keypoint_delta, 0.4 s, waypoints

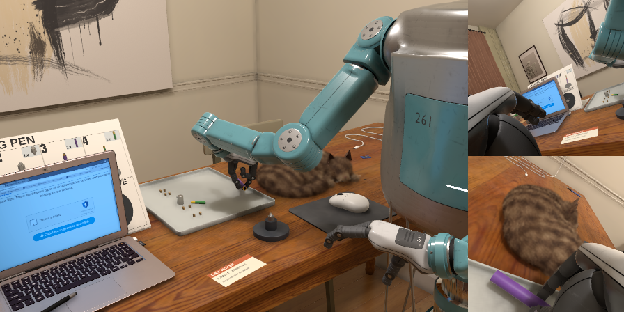R 7 493 1240, -4 99 15, 97 0 26, 2, tips 16 34 124, 16 57 125, 6 44 63. L 202 422 693, -39 74 54, 78 58 -23, 96, tips 15 12 123, 21 -106 124, 4 -106 125. Base. Camera 535, -1 31 95, 100 4 0

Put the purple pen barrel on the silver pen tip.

R500476486510499510500497511t502518493i503484493m500500500 L500500500 B500500500
